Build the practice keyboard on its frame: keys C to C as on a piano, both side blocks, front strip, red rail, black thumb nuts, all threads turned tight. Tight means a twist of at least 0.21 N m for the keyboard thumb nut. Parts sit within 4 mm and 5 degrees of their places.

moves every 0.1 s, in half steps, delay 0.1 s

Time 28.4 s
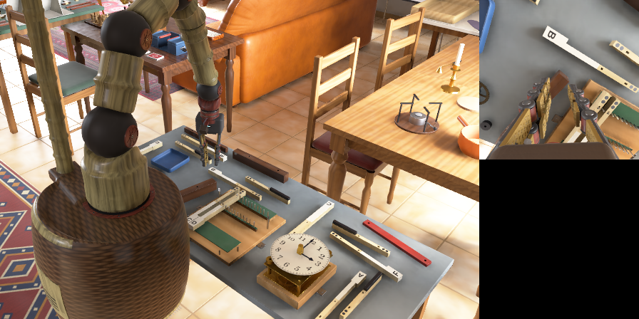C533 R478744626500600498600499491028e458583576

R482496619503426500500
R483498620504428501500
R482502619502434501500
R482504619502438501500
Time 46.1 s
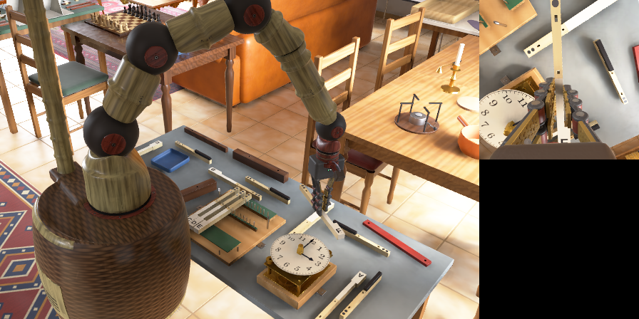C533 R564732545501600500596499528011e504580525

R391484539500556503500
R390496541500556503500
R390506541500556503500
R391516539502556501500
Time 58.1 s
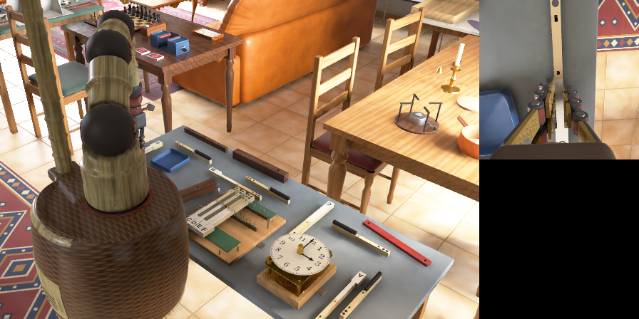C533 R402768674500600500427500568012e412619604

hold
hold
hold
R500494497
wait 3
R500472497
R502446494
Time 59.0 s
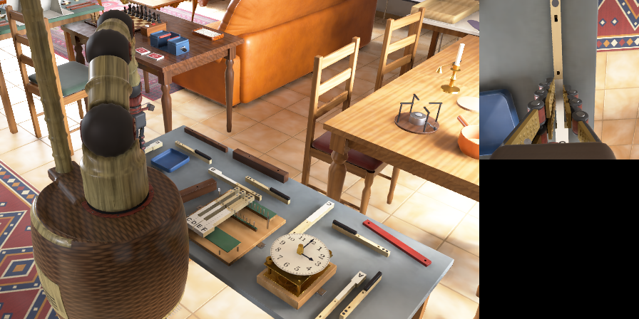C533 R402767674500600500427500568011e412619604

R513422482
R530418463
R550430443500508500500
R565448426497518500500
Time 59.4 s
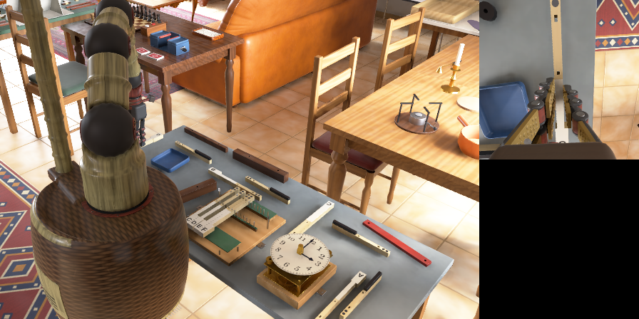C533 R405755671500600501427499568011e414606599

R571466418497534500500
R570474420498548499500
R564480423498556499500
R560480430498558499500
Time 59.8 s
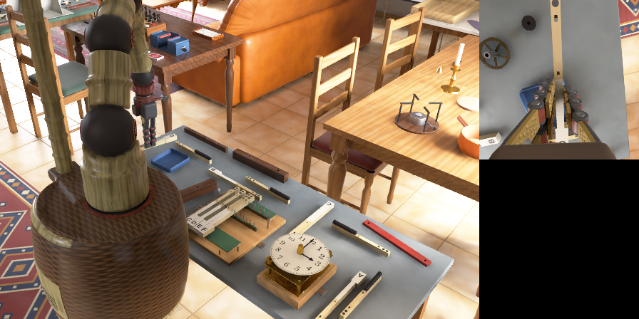C533 R419747655500600501445499583011e423592591

R554482433497560500500
R551484438498560499500
R548486441500558500500
R549488444500558500500
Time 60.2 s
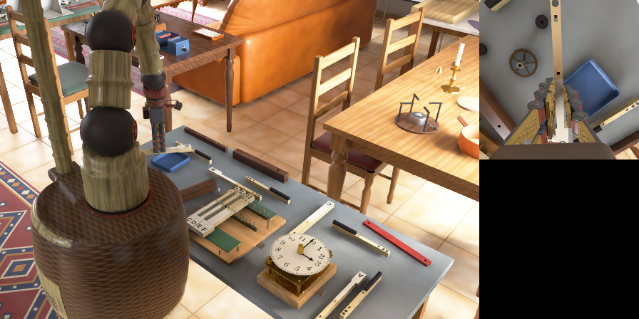C533 R431744641500600500485500599011e430585584

R546490445498560499500
R545490446498558499500
R544490448500558500500
R544492448500558500500
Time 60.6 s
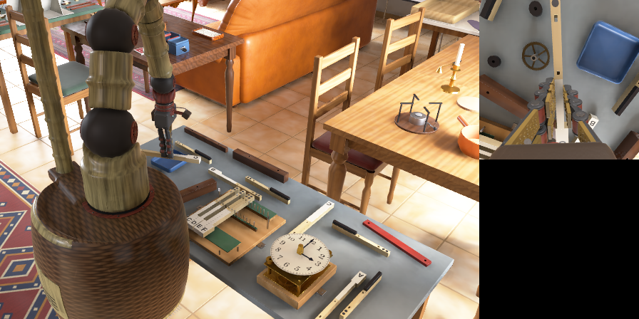C533 R441742630500600500527499596011e435580579

R544494448500558500500
R544494448498558499500
R542496447497560500500
R543496449500558500500
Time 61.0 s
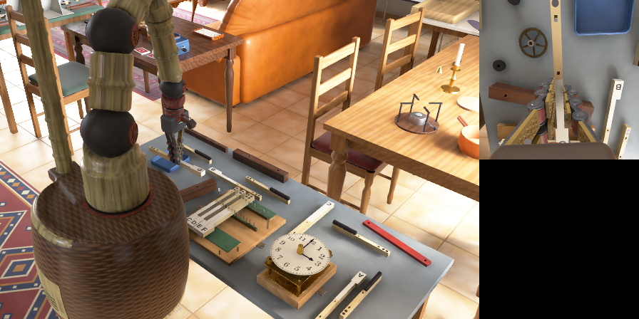C533 R450741619500600500565499576011e441577574

R544498448500558500500
R544498448500558500500
R545500446498558499500
R545500446498558499500
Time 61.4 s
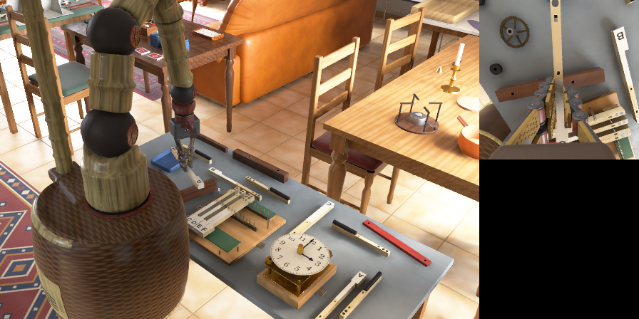C533 R460741609500600500591500542011e448575569

R546502445498558499500
R547504443500558500500
R550506440500558500500
R551506438500560500500
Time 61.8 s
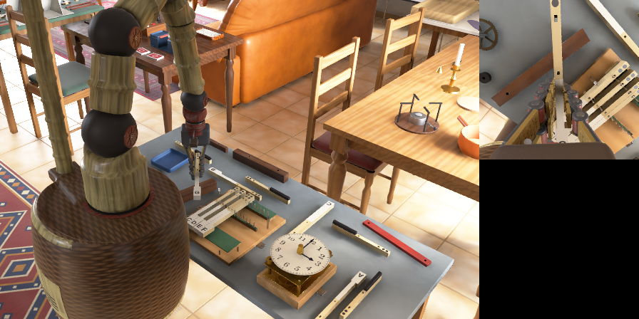C533 R470743598500600500600500500011e455575565

R555506436500558497500
R558508431498558499500
R564512423498556499500e559510474
R570514420498552499500e564512470
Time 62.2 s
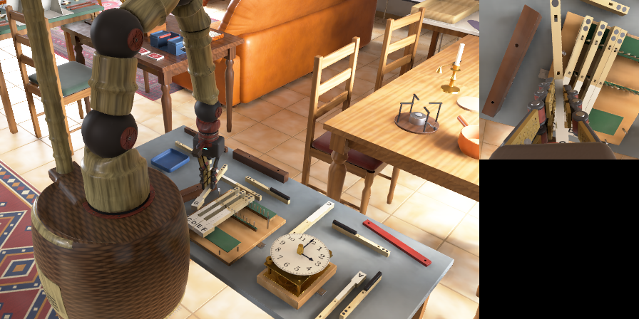C533 R481745585499600500591500458011e465575559

R570516420500538497500e562516466
R562518426500522497500e557520467
R542524447
R523526469
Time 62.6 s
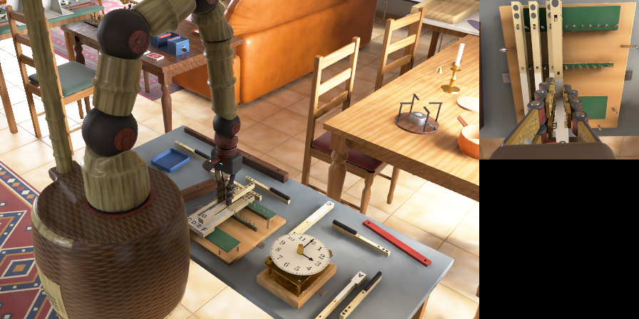C533 R495749569499600500575500434011e478578551

R508518489
R502504497
hold
hold
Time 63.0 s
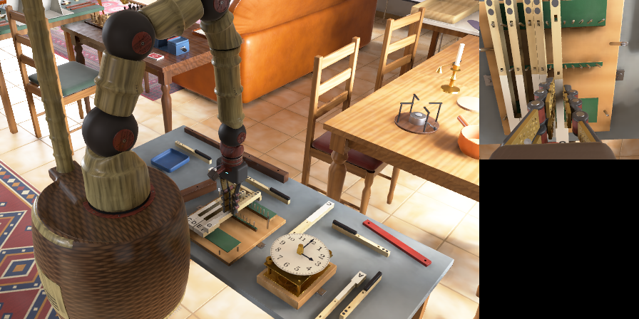C533 R498753566500600499575499433011e482581551

hold
R501500498
R501502498
R500504500502500501500
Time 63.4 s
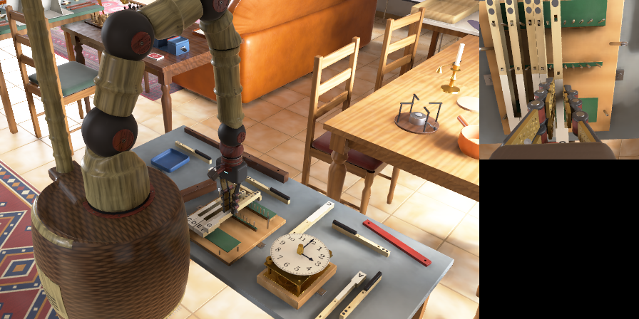C533 R498753565500600499575499433011e482581551

R498506499
R500506497
R500508497
R500508497
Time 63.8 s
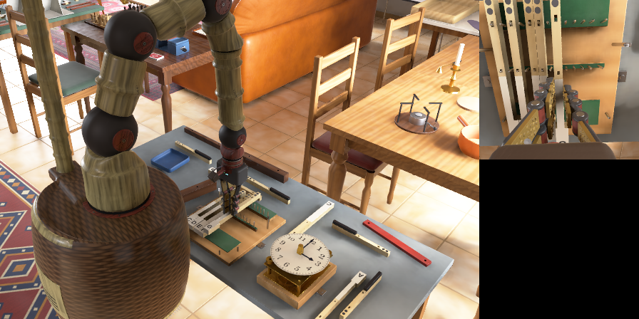C533 R498755566500600500575500433011e483583552

R500508497
R500506497
R500506497
R500506497
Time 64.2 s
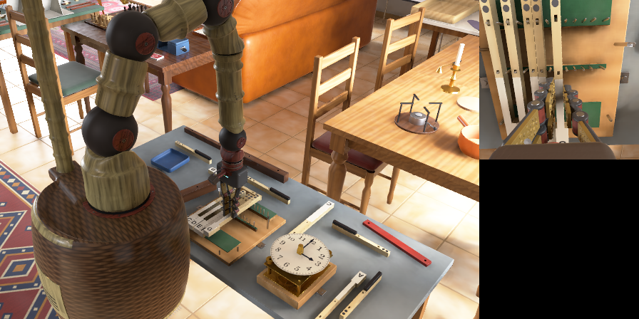C533 R498757566499600499575500433011e484585553

R501506498500500500500
R501508498
R498508499
R498508499
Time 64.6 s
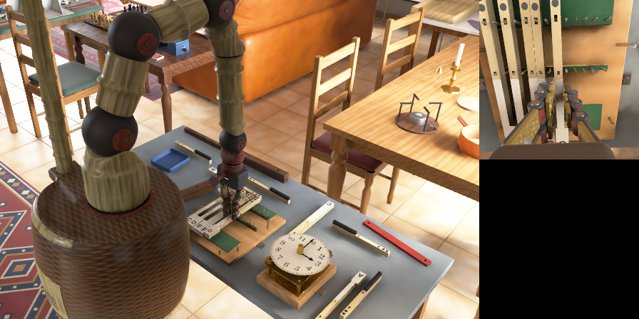C533 R499759566499600499575500434011e485587553

R500506497
R500502497
hold
hold
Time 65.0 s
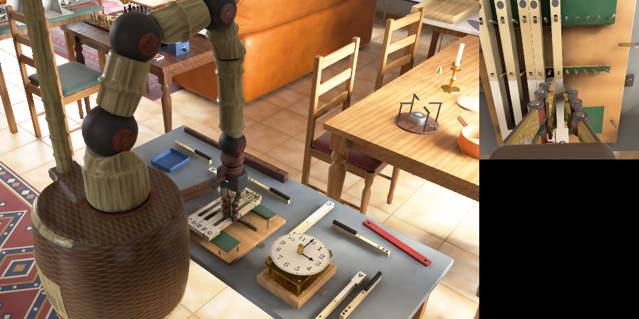C533 R498761566500600500575500433011e486588554

hold
hold
R500498497500500500510
R500498497500500500504
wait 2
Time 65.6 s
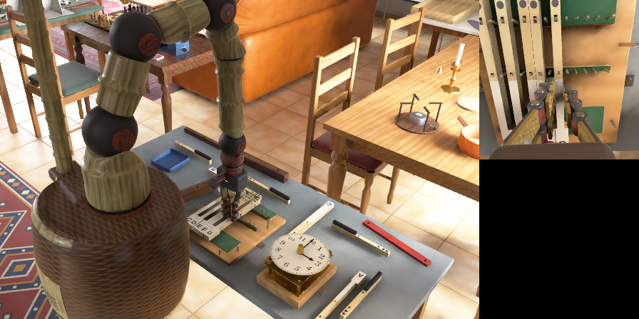C533 R498761566500600499575500433011e486589554

hold
hold
hold
hold
R501472496
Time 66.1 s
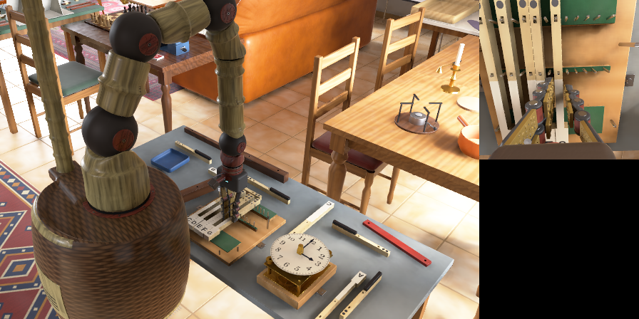C533 R498761566500600499575500433016e486589554

R506446492
R527428473
R548428449500504500512
R566438432499530502500
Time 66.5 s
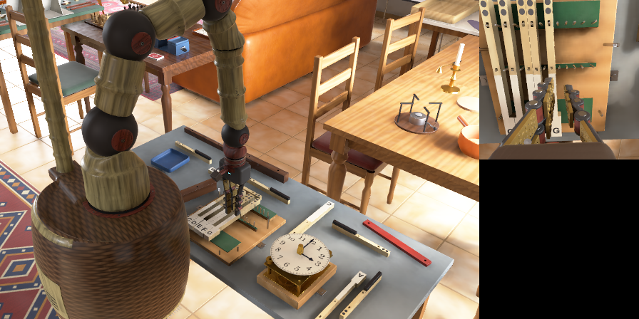C533 R502750562500600500575500433016e483581549

R572450429499558502500
R567462433499572502500
R561466441498576499500
R552472446498576499500
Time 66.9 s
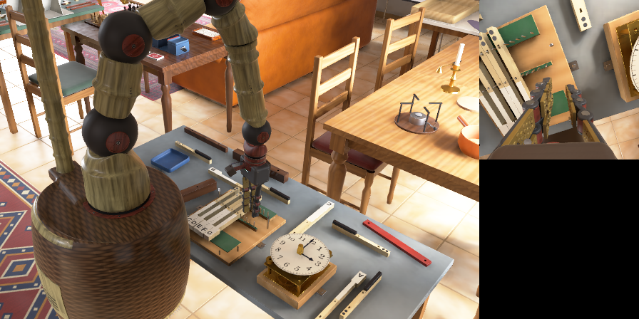C533 R516741549499600500542501409025e487573534

R550474450498576499500
R546476452498578499500
R546480455498576499500
R543482455500576500500
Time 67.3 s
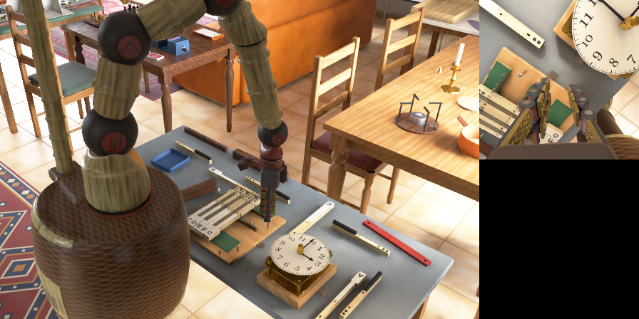C533 R527736539499600500488500401028e489570525

R545484456500576500500
R542486457498576499500
R542488457498574499500
R539488457498576499500
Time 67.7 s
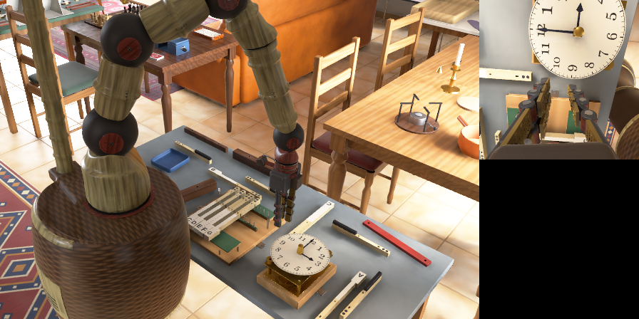C533 R536733530499600501437500422028e492570518

R542488457498576499500
R544490458500574500500
R542494457500574500500
R545496453498576499500
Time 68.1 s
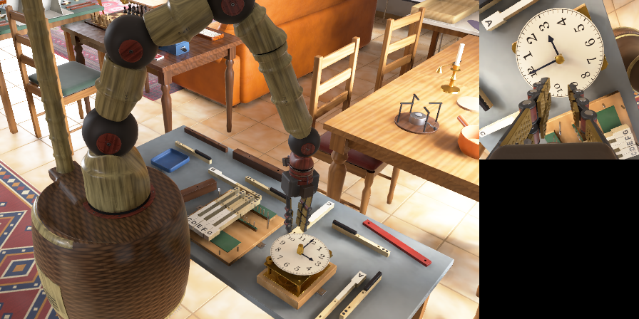C533 R546732521499600501406500466028e495571513

R546496452498576499500
R549498451498576499500
R553500449498576499500
R557504443500574500500
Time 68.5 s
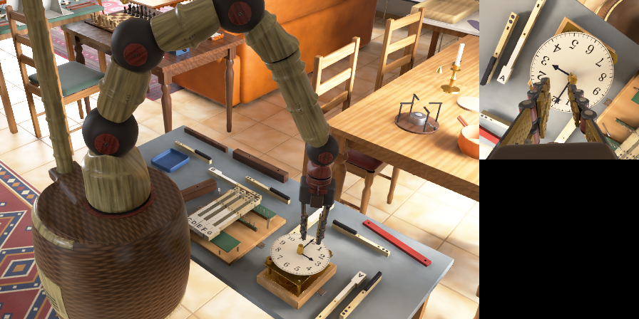C533 R556732510499600500402499521028e500573507

R564508438500572500500
R570526430498558499500
R570546430498538499500
R553570445498518499500
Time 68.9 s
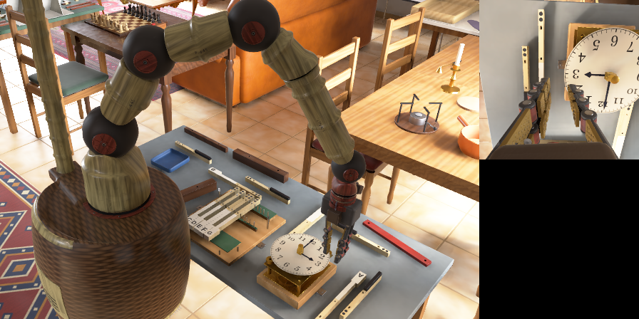C533 R571737497499600501422499563028e508581499

R532584467
R511576486498500496500
R502554497
R497526500
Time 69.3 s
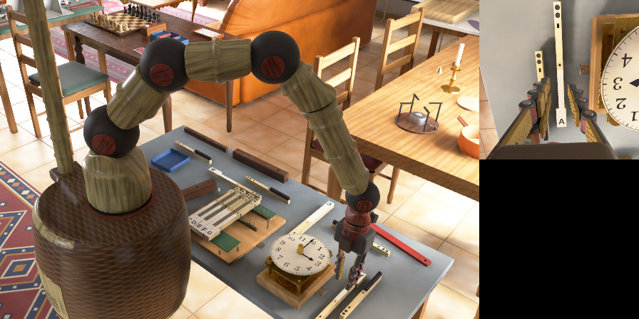C533 R578753490499600500426499567027e518596494

hold
R497496500
hold
hold
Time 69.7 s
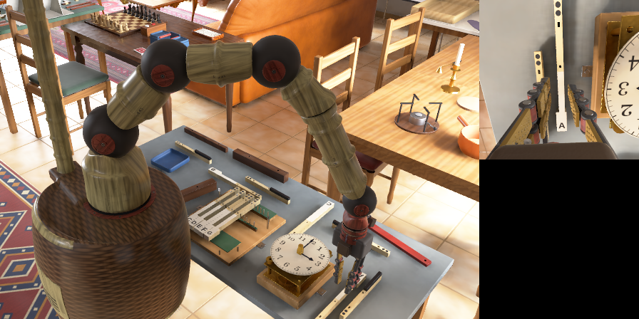C533 R577755490500600500426500567028e519598494

hold
R498496503
hold
R496498502
hold
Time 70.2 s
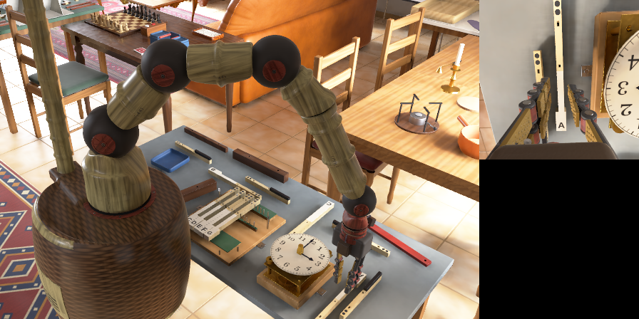C533 R577755491500600500425500567028e519598494

hold
hold
R496512502
R496528502
R495542504
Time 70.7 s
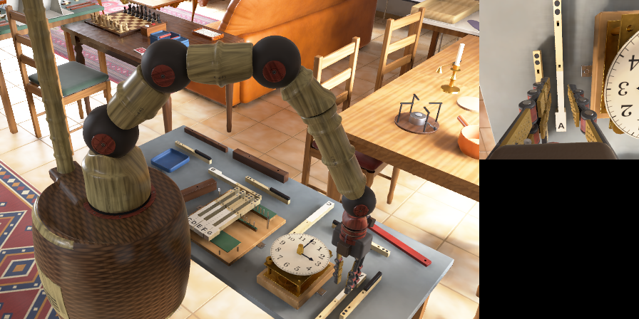C533 R577756491500600500425500567028e519599494

R499542502500500500500
R497536500
R497524500
R494510501
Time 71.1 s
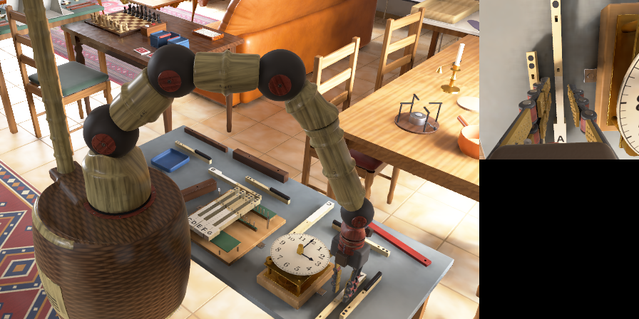C533 R577766491499600500425499567028e523606494

R497500500
hold
R497496500500500500472
hold
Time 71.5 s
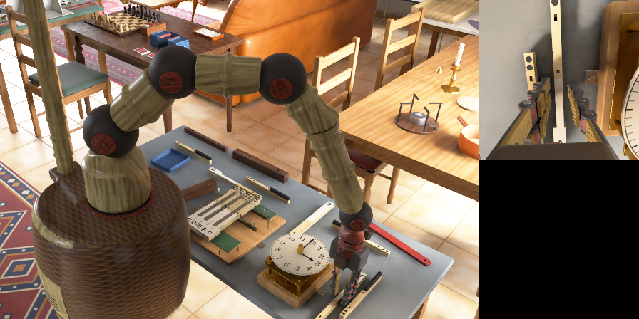C533 R577767491500600500425500567028e523608494

hold
hold
hold
hold
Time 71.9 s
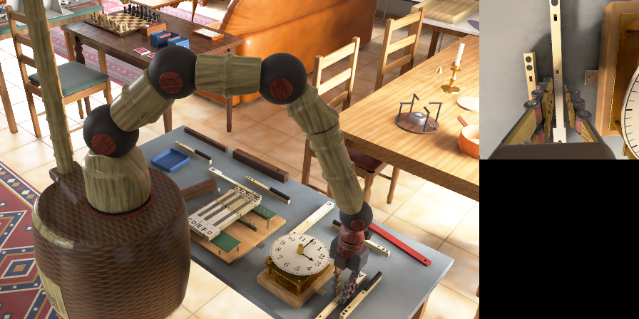C533 R577768491499600500425500567014e523608494

hold
hold
hold
hold
